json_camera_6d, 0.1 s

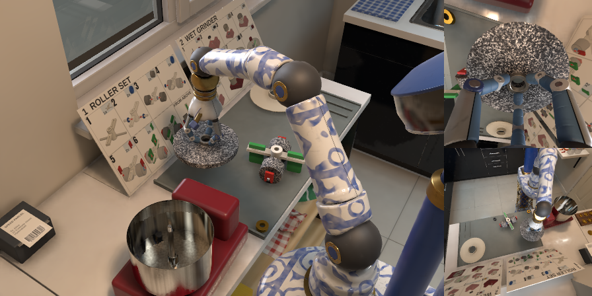R -46 -29 1392, -1 74 67, -68 -50 54, 32, tips 0 -24 146, 21 12 146, -21 12 146. Base. Camera 1961, 1 -74 -67
{"arm": {"position": [-0.046, -0.029, 1.392], "rotation": [-0.736, 0.448, -0.508, -0.677, -0.501, 0.539], "gripper": 0.032, "thumb": [0.000, -0.024, 0.146], "index": [0.021, 0.012, 0.146], "middle": [-0.021, 0.012, 0.146]}, "base": [0.000, 0.000, 0.000]}

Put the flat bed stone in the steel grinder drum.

{"arm": {"position": [-0.053, -0.034, 1.341], "rotation": [-0.714, 0.467, -0.522, -0.701, -0.483, 0.525], "gripper": 0.017, "thumb": [0.000, 0.002, 0.132], "index": [-0.011, -0.008, 0.123], "middle": [0.011, -0.006, 0.124]}, "base": [0.000, 0.000, 0.000]}
